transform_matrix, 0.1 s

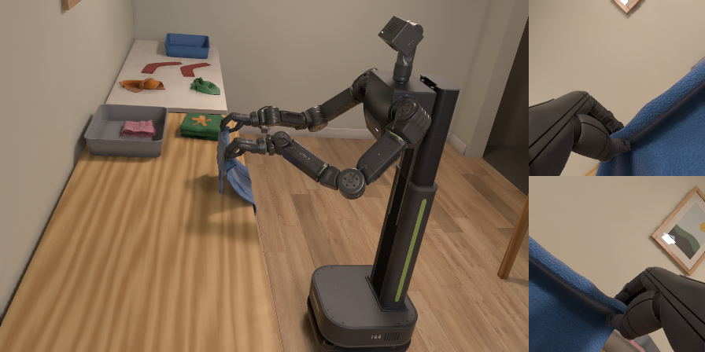R 688 -135 188, 67 0 -74, 74 -1 67, 1, tips 12 34 103, 16 49 105, 3 48 104, -10 43 102, -23 45 91. L 691 102 188, 67 -1 -75, -75 1 -67, 0, tips 13 -31 105, 18 -43 106, 1 -42 107, -11 -38 102, -24 -40 92. Base. Camera 847 1742 964, -16 -88 -46, -99 13 10
right matrix: 0.009 0.744 0.668 0.688 1.000 -0.008 -0.004 -0.135 0.003 0.668 -0.744 0.188; gripper: 0.001; thumb: 0.012 0.034 0.103; index: 0.016 0.049 0.105; middle: 0.003 0.048 0.104; ring: -0.010 0.043 0.102; little: -0.023 0.045 0.091
left matrix: -0.009 -0.746 0.666 0.691 -1.000 0.006 -0.007 0.102 0.002 -0.666 -0.746 0.188; gripper: 0.000; thumb: 0.013 -0.031 0.105; index: 0.018 -0.043 0.106; middle: 0.001 -0.042 0.107; ring: -0.011 -0.038 0.102; little: -0.024 -0.040 0.092
base: 0.000 0.000 0.000

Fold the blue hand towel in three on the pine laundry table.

right matrix: 0.009 0.750 0.661 0.705 1.000 -0.010 -0.002 -0.135 0.005 0.661 -0.750 0.179; gripper: 0.000; thumb: 0.017 0.060 0.089; index: 0.016 0.032 0.098; middle: 0.004 0.042 0.101
left matrix: -0.009 -0.752 0.659 0.708 -1.000 0.008 -0.005 0.103 -0.002 -0.659 -0.752 0.179; thumb: 0.018 -0.065 0.087; index: 0.015 -0.023 0.095; middle: 0.004 -0.031 0.100; little: -0.023 -0.041 0.092
